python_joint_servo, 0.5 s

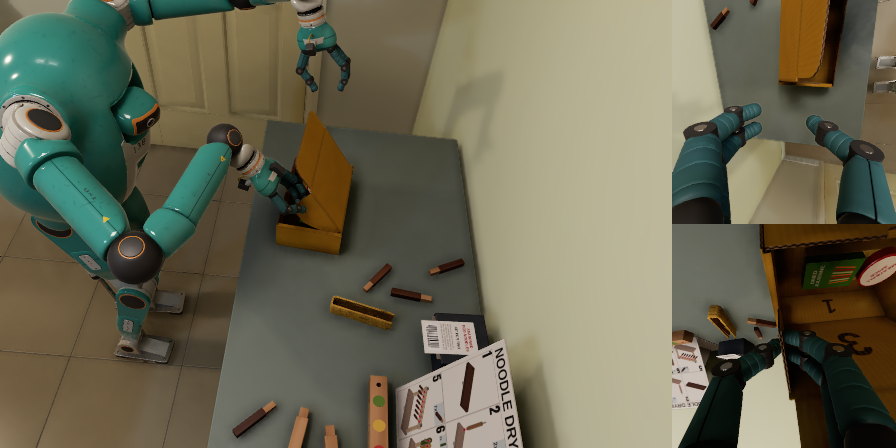R joints 71 60 -53 121 41 -86 -11, 550 -179 1001, 70 -2 -71, 9 99 6, 0, tips 0 -8 145, 12 5 145, -12 7 146. L joints 97 41 -43 79 77 -101 48, 580 80 1146, 31 -18 -93, -94 9 -33, 49, tips 0 34 145, 12 -33 147, -12 -33 146. Torso joints 473. Base. Camera 580 -1001 1956, 4 63 -77, 99 5 10
right.servo_j([1.236, 1.041, -0.917, 2.119, 0.716, -1.503, -0.198])
right.gripper.move(0.000)
right.move_thumb(0.000, -0.008, 0.145)
right.move_index(0.012, 0.005, 0.145)
right.move_middle(-0.012, 0.007, 0.146)
left.servo_j([1.688, 0.720, -0.744, 1.386, 1.351, -1.768, 0.838])
left.gripper.move(0.049)
left.move_thumb(0.000, 0.034, 0.145)
left.move_index(0.012, -0.033, 0.147)
left.move_middle(-0.012, -0.033, 0.146)
torso.move(0.473)
base.move(0.000, 0.000, 0.000)

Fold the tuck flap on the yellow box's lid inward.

right.servo_j([1.235, 1.041, -0.917, 2.120, 0.715, -1.503, -0.196])
right.move_thumb(0.000, 0.010, 0.134)
right.move_index(0.012, -0.005, 0.140)
right.move_middle(-0.012, -0.013, 0.135)
left.servo_j([1.786, 0.482, -0.790, 1.183, 1.279, -1.716, 0.955])
